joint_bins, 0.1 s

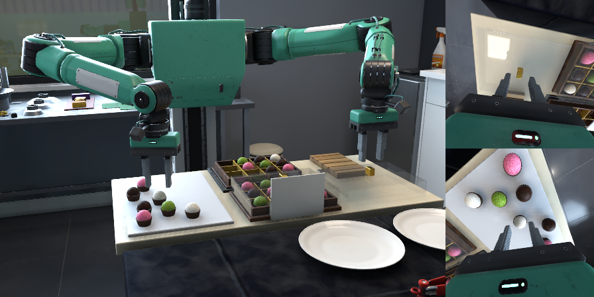R joints 94 34 -106 87 -86 76 -112, 657 -189 825, 0 1 -100, -29 -96 -1, 39. L joints 100 46 -112 80 100 -77 34, 682 358 855, 0 0 -100, 5 -100 0, 40. Torso joints 541. Base. Camera 1707 -236 1205, -94 19 -28, 20 98 -2

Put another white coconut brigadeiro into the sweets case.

128 128 128 128 128 128 128 91 128 128 128 128 128 128 128 93 128 128 128 128
